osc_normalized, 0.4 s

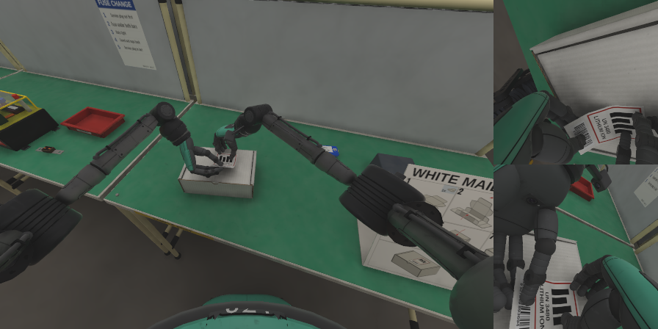R 575 76 98, -5 7 -100, 58 81 3, 33, tips 15 23 124, 21 71 125, 4 70 125, -12 71 122, -28 73 109. L 500 90 120, 5 -91 -41, 53 -33 78, 0, tips 16 -42 123, 22 -56 126, 4 -53 125, -12 -48 122, -28 -49 109. Base. Head 0 46. Camera 101 0 577, 66 0 -75, 0 -100 0

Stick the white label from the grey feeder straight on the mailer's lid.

[0.000, 0.000, 0.000, 0.000, 0.000, 0.000, 0.31, 0.000, 0.000, 0.000, 0.000, 0.000, 0.000, 0.000, 0.010, 0.001, 0.000, 0.000, 0.000, 0.000, 0.000, 0.000, 0.000, 0.000, 0.000, 0.000, 0.000, 0.000, 0.75, -0.003, 0.052, 0.007, -0.003, -0.047, -0.003, 0.000, -0.059, 0.001, 0.000, -0.067, 0.000, -0.001, -0.065, 0.000, 0.000, 0.000, 0.000, 0.000, 0.000]
